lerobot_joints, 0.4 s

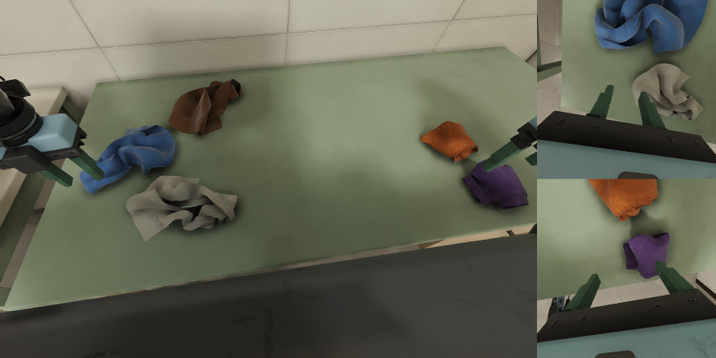R joints 123 93 -94 105 91 -90 11, 385 -545 915, 0 2 -100, 1 -100 -2, 97. L joints 111 62 -78 115 89 -97 59, 457 307 933, 0 0 -100, 11 -99 0, 45. Torso joints 391. Base. Head -8 58. Camera 188 -9 1279, 52 -7 -85, -14 -99 0
{"right_j1.pos": 122.5, "right_j2.pos": 93.2, "right_j3.pos": -94.1, "right_j4.pos": 105.3, "right_j5.pos": 91.3, "right_j6.pos": -90.1, "right_j7.pos": 11.3, "right_grip.pos": 88, "left_j1.pos": 110.8, "left_j2.pos": 62.0, "left_j3.pos": -77.6, "left_j4.pos": 115.4, "left_j5.pos": 89.4, "left_j6.pos": -96.6, "left_j7.pos": 59.4, "left_grip.pos": 41, "t1.pos": 390.9, "forward.pos": 0.0, "left.pos": 0.0, "turn_left.pos": 0.0, "pan.pos": -8.0, "tilt.pos": 58.1}

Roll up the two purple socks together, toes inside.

{"right_j1.pos": 119.9, "right_j2.pos": 93.5, "right_j3.pos": -95.6, "right_j4.pos": 87.7, "right_j5.pos": 105.0, "right_j6.pos": -87.9, "right_j7.pos": -6.5, "right_grip.pos": 69, "left_j1.pos": 110.8, "left_j2.pos": 62.0, "left_j3.pos": -77.6, "left_j4.pos": 115.4, "left_j5.pos": 89.4, "left_j6.pos": -96.6, "left_j7.pos": 59.4, "left_grip.pos": 41, "t1.pos": 390.8, "forward.pos": 0.0, "left.pos": -0.1, "turn_left.pos": 0.0, "pan.pos": -7.9, "tilt.pos": 58.0}
